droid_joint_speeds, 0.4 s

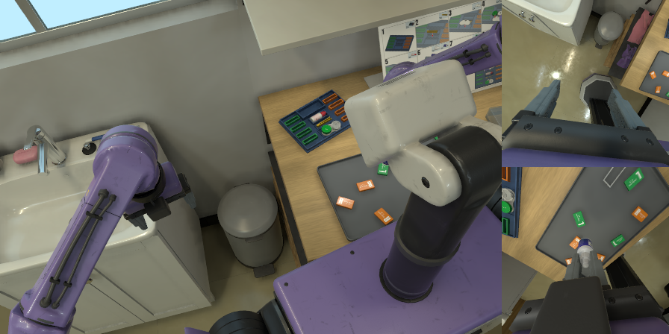R joints 161 23 6 127 -25 -48 91, 406 -260 984, 0 -1 -100, -76 -65 0, 18. L joints 150 76 71 128 -12 -135 -76, 351 281 1199, 18 0 -98, 1 -100 0, 84. Torso joints 768. Base. Camera -71 197 1827, 56 -12 -82, -39 -91 -14

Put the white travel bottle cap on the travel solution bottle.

[-0.08, 0.37, 0.64, -0.24, 0.02, -0.82, -1.33, 1.00, -0.14, -0.65, 0.21, 0.37, -1.08, 1.02, 0.32, 0.19, 0.001, 0.000, 0.000, 0.000]
